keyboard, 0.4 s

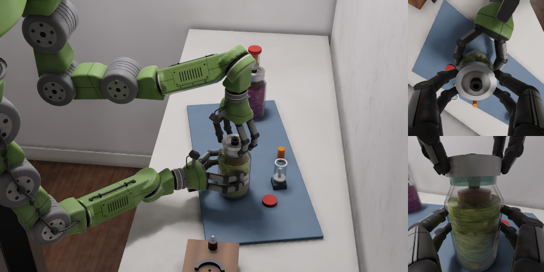R 81 1046 1199, 93 6 35, 35 0 -94, 88, tips 18 -54 147, 18 50 147, -18 50 147, -18 -54 147. L 85 955 1202, 2 100 1, -66 0 75, 62, tips 19 38 146, 18 -39 146, -18 -39 146, -18 39 146. Base. Camera 1143, 0 61 79, 100 0 0

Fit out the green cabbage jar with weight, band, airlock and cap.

R> x14 L> f1 w1 e43 x15
